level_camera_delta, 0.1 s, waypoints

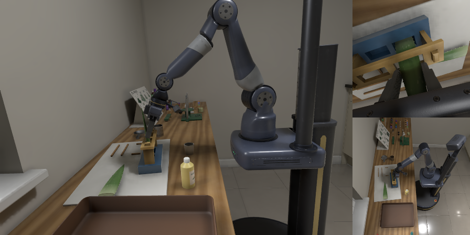R -136 262 831, -38 92 -8, 3 -7 -100, 41. Base. Camera 1233, -2 24 97, 100 8 0

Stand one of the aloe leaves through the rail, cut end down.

R500500500499501500515 B500500499
